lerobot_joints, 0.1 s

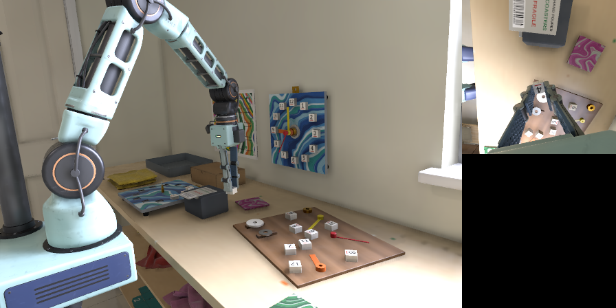R joints 5 22 24 109 -11 52 -90, 468 109 134, 0 -1 -100, 92 40 0, 24. Torso joints 307. Base. Camera -50 -698 404, 54 82 -18, 83 -55 -7
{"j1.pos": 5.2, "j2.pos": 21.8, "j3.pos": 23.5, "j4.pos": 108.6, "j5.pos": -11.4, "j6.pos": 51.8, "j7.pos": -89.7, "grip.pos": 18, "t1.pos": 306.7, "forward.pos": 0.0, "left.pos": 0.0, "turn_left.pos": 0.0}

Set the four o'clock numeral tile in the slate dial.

{"j1.pos": 0.3, "j2.pos": 22.1, "j3.pos": 27.3, "j4.pos": 108.9, "j5.pos": -12.4, "j6.pos": 52.2, "j7.pos": -95.1, "grip.pos": 0, "t1.pos": 306.8, "forward.pos": -0.1, "left.pos": 0.2, "turn_left.pos": 0.0}
